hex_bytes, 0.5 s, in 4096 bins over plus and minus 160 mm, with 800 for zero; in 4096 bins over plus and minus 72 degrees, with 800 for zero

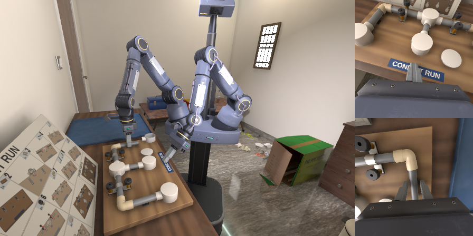R -238 435 733, 0 100 0, -39 0 92, 33. L -36 442 609, -56 73 -39, -58 -1 82, 0. Base. Camera 478, 1 36 93, 100 -4 0

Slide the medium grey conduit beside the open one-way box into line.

7FD7FC833800800800FF5800800800800800800FFF800800800
